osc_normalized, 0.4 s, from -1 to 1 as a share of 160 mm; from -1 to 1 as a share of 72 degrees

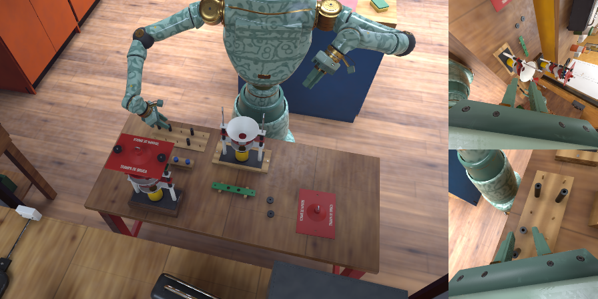R 390 -442 71, -20 49 -85, 93 37 0, 36. L 428 156 396, 41 -56 -72, 44 -58 69, 24. Base. Camera 1405 -39 1365, -56 -8 -82, -9 100 -3

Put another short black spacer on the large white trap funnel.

[-0.030, 0.075, -0.171, 0.000, 0.000, 0.000, 0.34, 0.000, 0.000, 0.000, 0.000, 0.000, 0.000, 0.56, 0.000, 0.000, 0.000]
